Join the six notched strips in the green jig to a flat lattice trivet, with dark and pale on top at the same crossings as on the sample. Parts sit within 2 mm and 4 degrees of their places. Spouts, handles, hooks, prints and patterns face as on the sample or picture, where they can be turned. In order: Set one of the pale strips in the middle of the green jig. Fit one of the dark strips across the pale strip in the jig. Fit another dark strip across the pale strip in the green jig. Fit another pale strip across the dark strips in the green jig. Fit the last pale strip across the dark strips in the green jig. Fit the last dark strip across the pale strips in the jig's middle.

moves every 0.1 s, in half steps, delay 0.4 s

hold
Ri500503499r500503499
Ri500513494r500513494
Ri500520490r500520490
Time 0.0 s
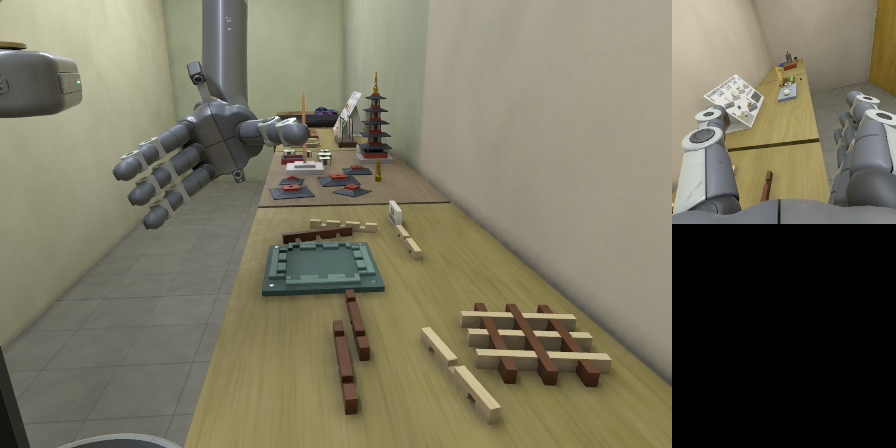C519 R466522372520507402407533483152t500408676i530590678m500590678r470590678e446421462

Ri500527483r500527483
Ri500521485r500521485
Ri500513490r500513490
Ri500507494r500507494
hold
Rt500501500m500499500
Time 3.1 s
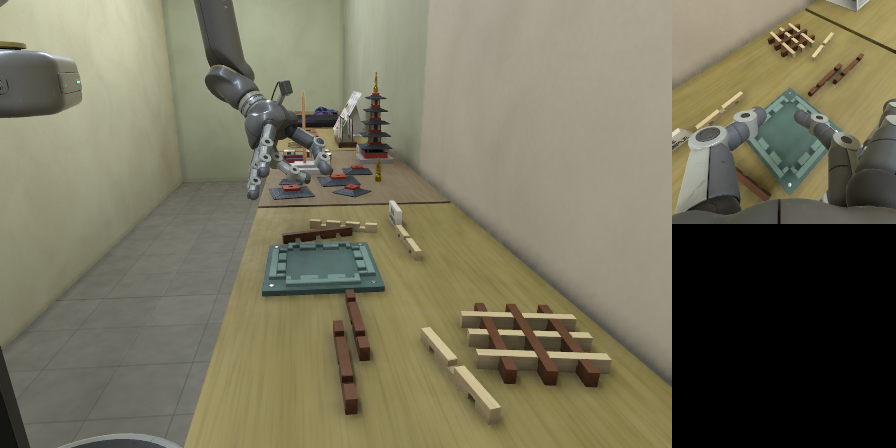C519 R487544466563562453435508424035t500465676i530625657m500524678r470625657e428407469

R523528591503476520500t500501501i500502498m500508502r500502498
R523532589503476520500t500502501m500507502
R522538587501476518500i500503498r500503498
R520544579501480516500
R517550567501482514500
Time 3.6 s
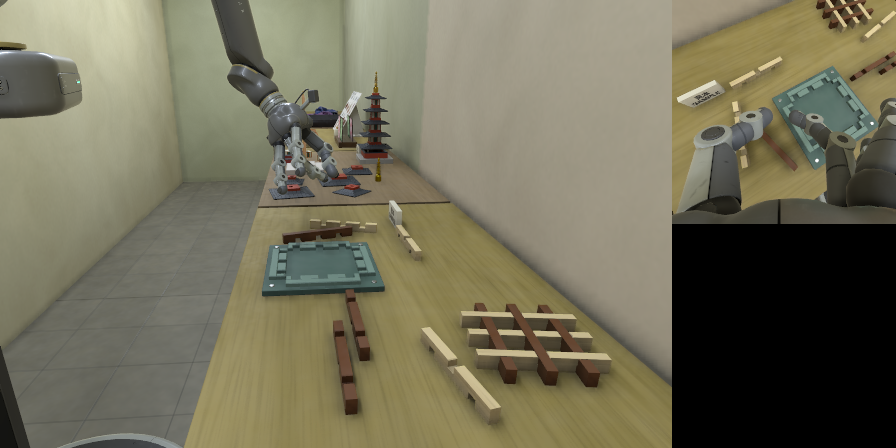C519 R494551492559575469454500411018t500473674i530622659m500515676r470622659e431412470

R514550547501486510500e527552508
R508548529502490506500e521546507
R505538516e513534507
R502528506
R500516502
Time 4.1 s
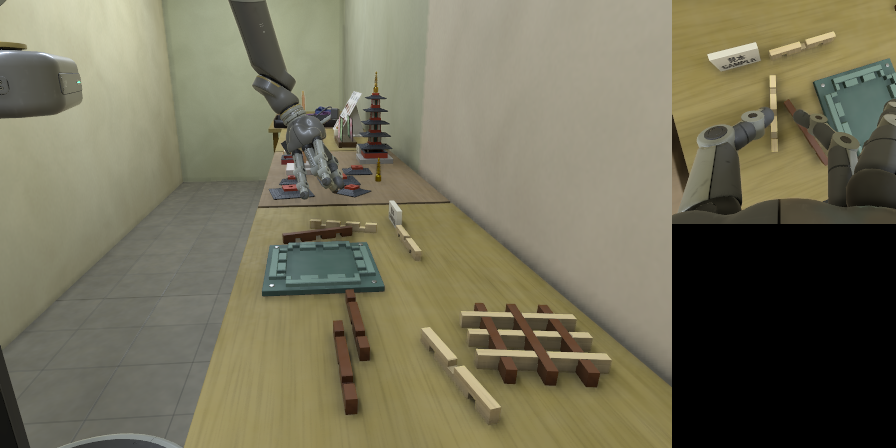C519 R499563514551583480472494404026t500474676i530625657m500523678r470625657e439425473

R500508500
hold
R498502498
hold
R500500500
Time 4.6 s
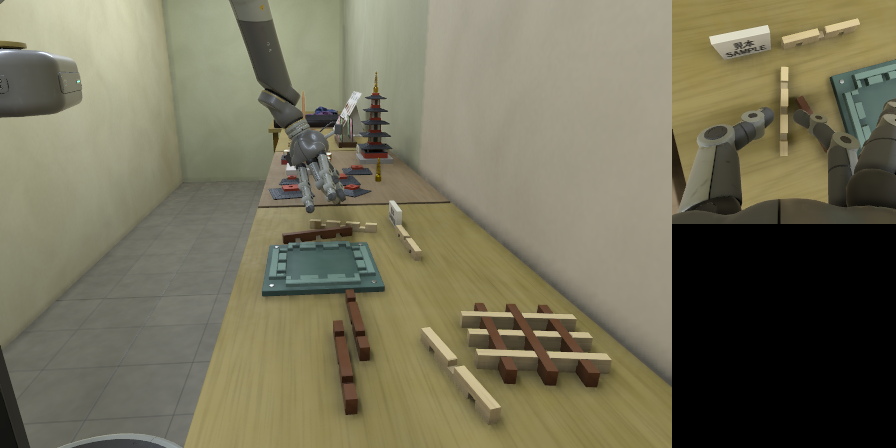C519 R500571518551584482475494403026t500474676i530625657m500523678r470625657e442434475

hold
R500504498
R498510496
R496516496498500502500
R496520496
R496524496
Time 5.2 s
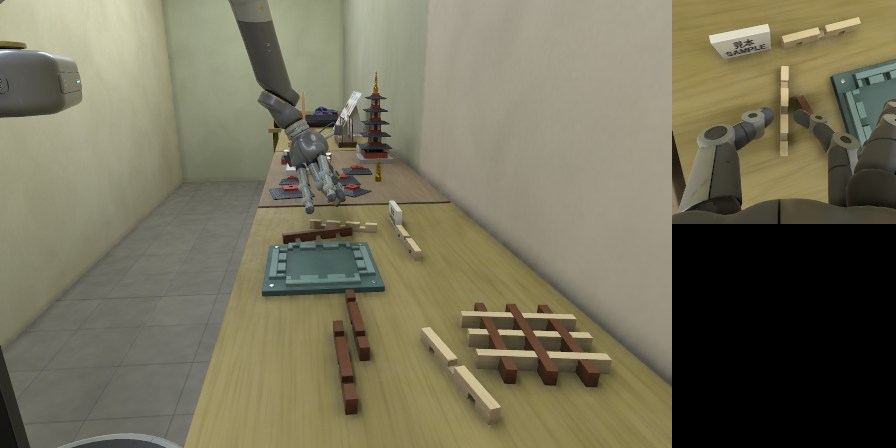C519 R500571518551584482475495403026t500474676i530625657m500523678r470625657e442434475

R496524494
R496524496
R496524498
R498526498
R500526498
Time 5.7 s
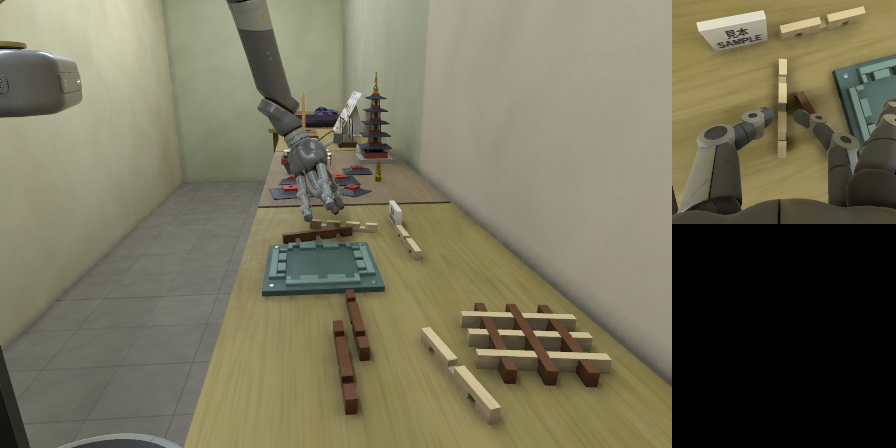C519 R499577516550585481475493403026t500474676i530625657m500523678r470625657e442437476

R500522500
R498518500
R500512500
R500506500
R500504500
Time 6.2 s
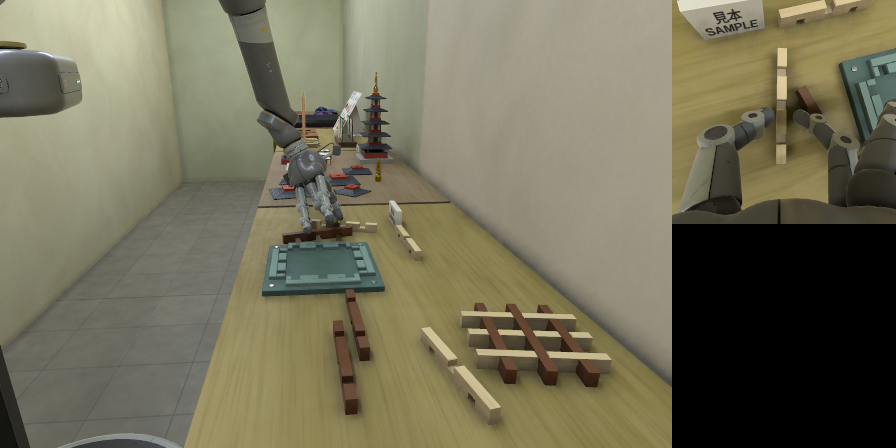C519 R498584516550585481475493403026t500474676i530625657m500523678r470625657e442443478

hold
hold
Rm500499500
Rt500504500m500495500
hold
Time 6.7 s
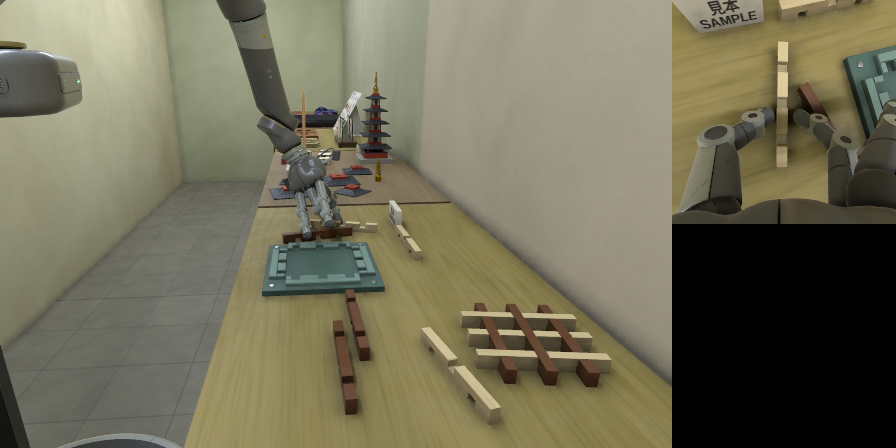C519 R498587516550585482475493403026t500474676i530625657m500523678r470625657e442445479

Rt500504500m500495500
Rt500504500m500495500
Rt500504500m500495500
Rt500504500m500495500
Rt500501500m500498500
Rt500508497i500497502m500487494r500497502
Rt500516493i500494505m500475487r500494505
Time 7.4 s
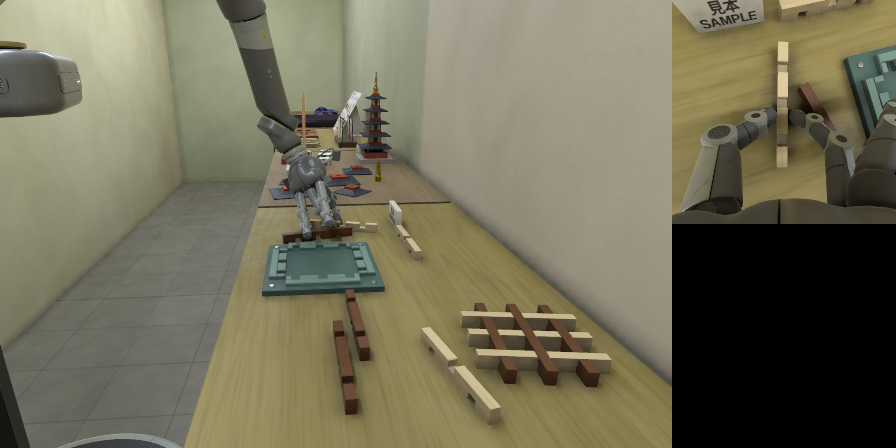C519 R498587516550585482475493403015t500479676i530625657m500517678r470625657e442445479

Rt500522490i500493506m500467482r500493506
R500490498i500492506m500469483r500492506
R500478498i500492506m500469483r500492506
R499460492500498500500i500492506r500492506
R497444482i500492505r500492505
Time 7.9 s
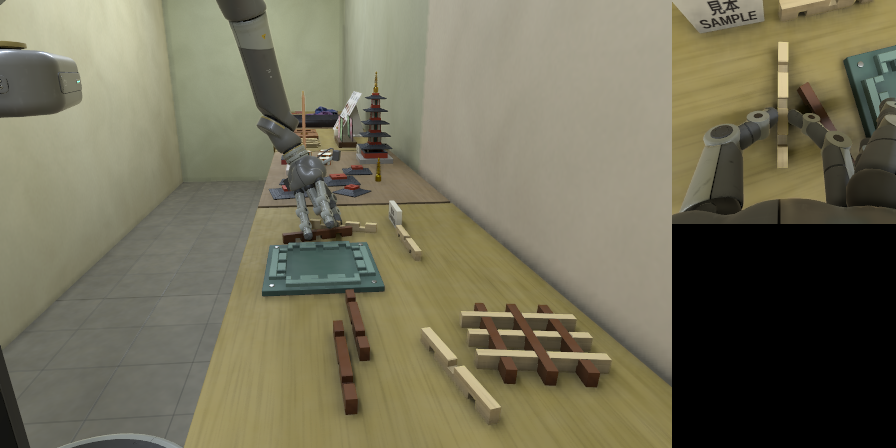C519 R498587516550585482475493403008t500482675i530621660m500513677r470621660e442445479

R491442463500496500500i500492505r500492505e500434472
R485452437500492500500i500492505r500492505e499430464
R484470413500488500500i500492505r500492505e497434464
R481486401500486500500i500493504r500493504e496444468
R478496397500486500500e500456470
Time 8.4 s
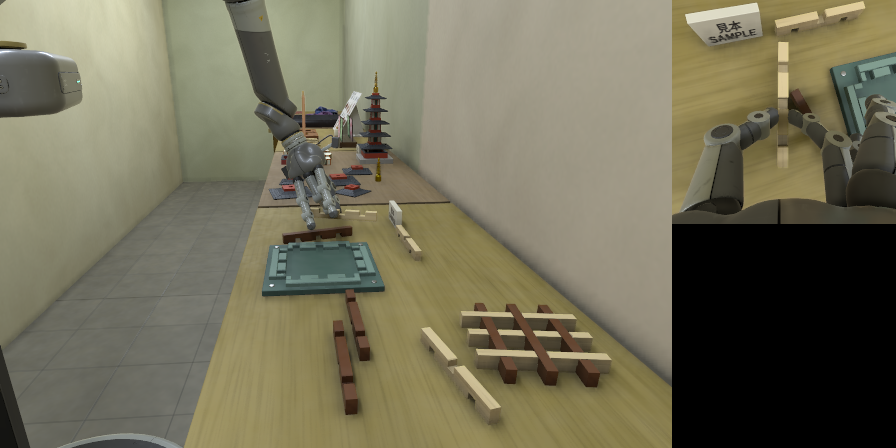C519 R497577513550585483477494403008t500482675i530608669m500513677r470608669e442437476

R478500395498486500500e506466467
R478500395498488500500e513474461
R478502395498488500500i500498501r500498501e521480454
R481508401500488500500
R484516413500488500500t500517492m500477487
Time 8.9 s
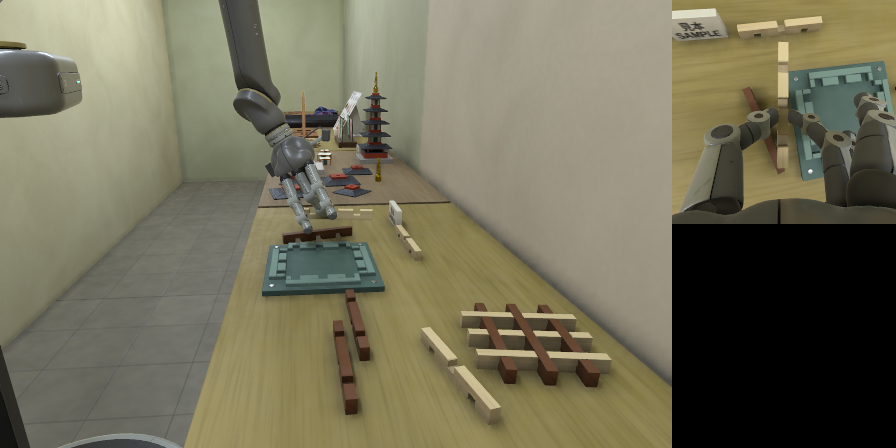C519 R492571488552585490489494401008t500482675i530599675m500513677r470599675e441420467

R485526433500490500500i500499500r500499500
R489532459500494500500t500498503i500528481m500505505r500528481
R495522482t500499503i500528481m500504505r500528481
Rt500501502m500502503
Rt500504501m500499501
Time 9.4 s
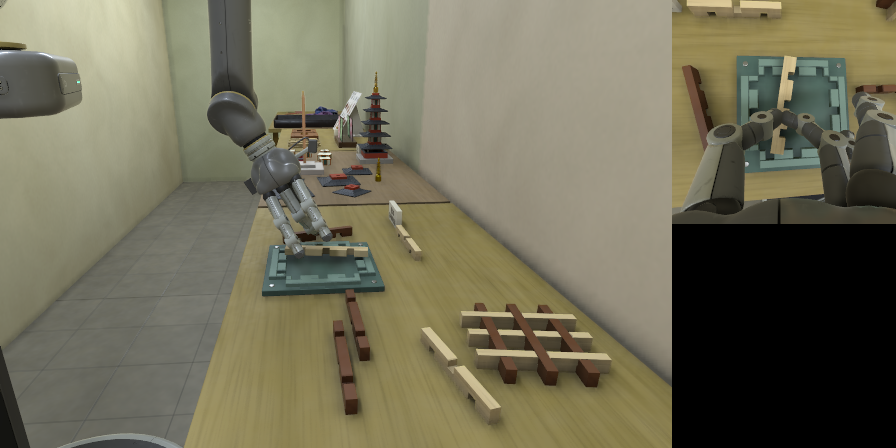C519 R487573461553585495501494400000t500487673i530597676m500504674r470597676e448416455

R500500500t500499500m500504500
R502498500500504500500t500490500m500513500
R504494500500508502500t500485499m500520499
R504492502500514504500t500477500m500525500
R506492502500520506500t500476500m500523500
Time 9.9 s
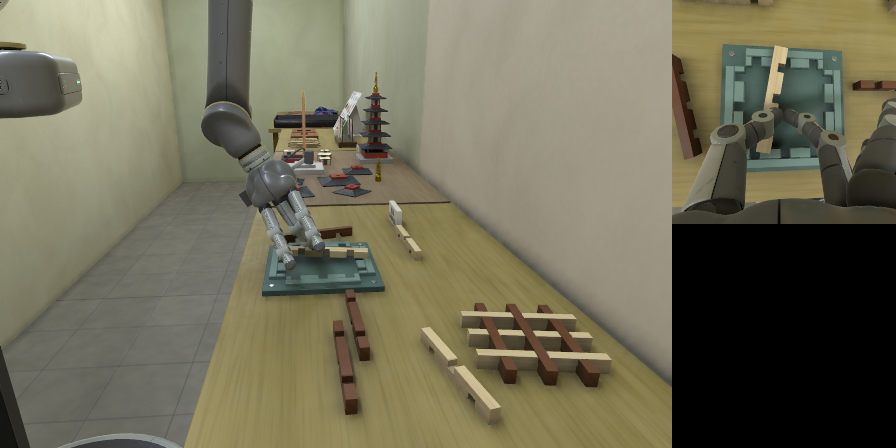C519 R486577458553584496503494400000t500487676i530624657m500509678r470624657e452420452

R508492501501526508500
R508492501503530510500
R508492503503532510500
R508494501503534510500
R508494501505536510500e502496494
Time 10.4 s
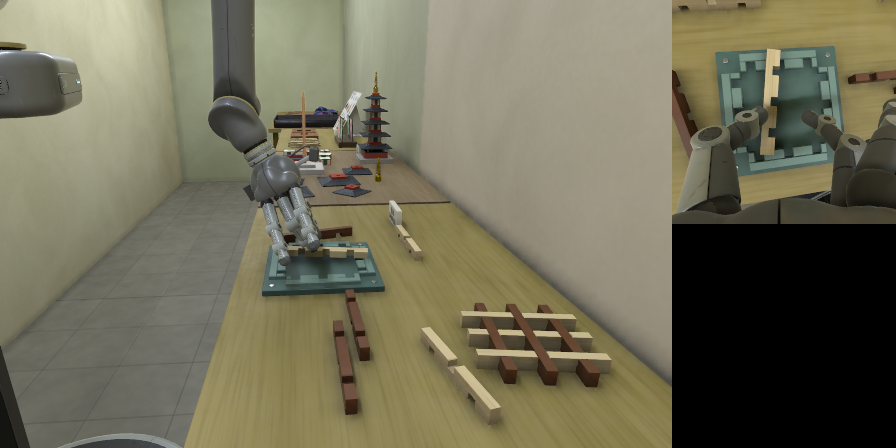C519 R487576458549586490490494401052t500463676i530625657m500538678r470625657e450418453

R508496501505536510500t500499500e511498481
R508496499505534510500
R506498502507534510500
R508498501507536508500
R508498499507536508500
